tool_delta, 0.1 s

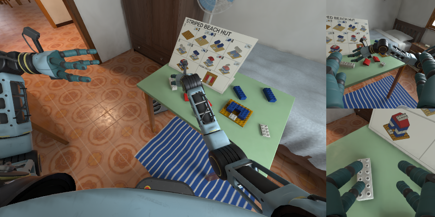R 100 469 547, -6 58 81, 100 -1 8, 52, tips 19 -34 131, 19 34 131, -19 34 131, -19 -34 131. L -233 230 336, 98 13 17, 20 -21 -96, 112, tips 19 66 131, 19 -66 131, -19 -66 131, -19 66 131. Base. Camera 1260, 0 81 58, 100 0 0

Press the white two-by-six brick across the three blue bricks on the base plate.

R514467517512502493499t500500500i500500500m500500500r500500500 L500500500500500500500 B500500500
